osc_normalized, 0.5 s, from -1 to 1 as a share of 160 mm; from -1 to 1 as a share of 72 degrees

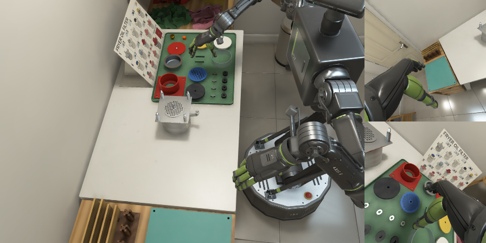R 437 -336 906, 1 0 -100, 99 -17 1, 96, tips 15 -12 123, 21 102 125, 4 106 125, -13 107 122, -27 102 104. L 347 477 1218, 0 0 -100, -100 0 0, 96, tips 15 12 123, 21 -106 124, 4 -106 125, -13 -107 122, -28 -104 102. Base. Camera 501 878 2087, 4 -57 -82, -99 6 -9

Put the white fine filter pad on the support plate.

[-0.413, -0.727, -0.184, 0.001, 0.000, -0.212, -1.00, 0.000, 0.000, 0.000, 0.000, 0.000, 0.000, 0.000, 0.000, 0.000, 0.000, 0.000, 0.000, 0.000, 0.000, 0.000, -0.004, -0.002, 0.002, 0.000, 0.000, 0.000, -1.00, 0.000, 0.000, 0.000, 0.000, 0.000, 0.000, 0.000, 0.000, 0.000, 0.000, 0.000, 0.000, 0.000, 0.000, 0.000, 0.000, 0.000, 0.000]
